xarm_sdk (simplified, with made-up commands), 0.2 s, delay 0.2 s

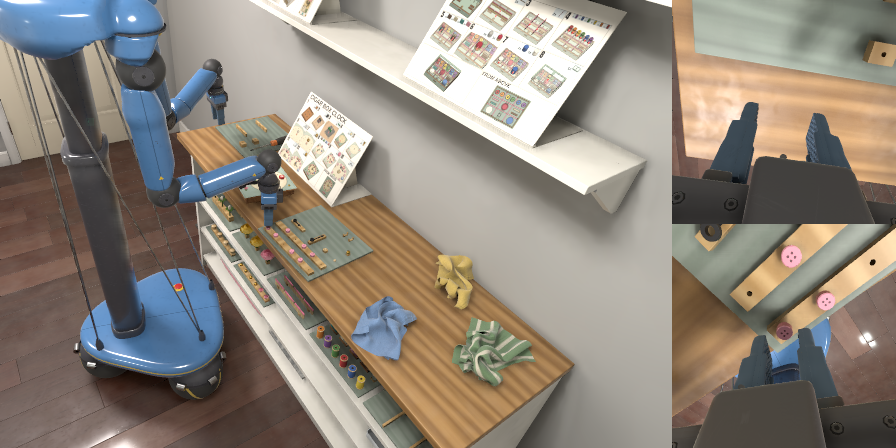R 405 -191 859, 0 0 -100, -19 -98 0, 26. L 336 473 904, 6 4 -100, 25 -97 -3, 44. Base. Camera 117 -1449 1862, 31 73 -61, 94 -32 10
right.set_servo_cartesian([404.9, -191.4, 859.2, 180.0, 0.2, -10.9])
right.set_gripper_position(232)
left.set_servo_cartesian([336.5, 472.6, 904.0, -178.5, -3.9, 14.6])
left.set_gripper_position(401)
base.move(0.0, 0.0, 0.0)

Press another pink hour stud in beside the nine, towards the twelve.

right.set_servo_cartesian([405.2, -191.4, 837.1, 180.0, -0.3, -10.9])
left.set_servo_cartesian([336.5, 472.4, 904.1, -178.4, -3.9, 14.6])
base.move(-0.1, -0.1, 0.0)
